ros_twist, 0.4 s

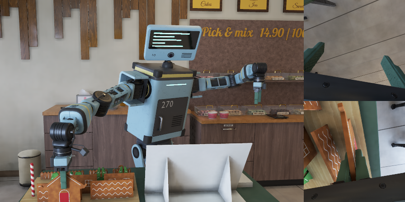R 317 -810 918, 0 0 -100, 83 -55 0, 7. L 415 431 1151, 0 -1 -100, -35 94 0, 110. Base. Camera 1323 -1241 1367, -75 65 -12, 66 76 0

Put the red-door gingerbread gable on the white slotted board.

right_twist: {linear: {x: 0.004, y: 0.044, z: 0.111}, angular: {x: 0.02, y: 0.01, z: 0.00}}
right_gripper: {position: 0.008}
left_twist: {linear: {x: 0.000, y: 0.000, z: 0.000}, angular: {x: 0.00, y: 0.00, z: 0.00}}
left_gripper: {position: 0.110}
cmd_vel: {linear: {x: 0.000, y: 0.000}, angular: {z: 0.000}}
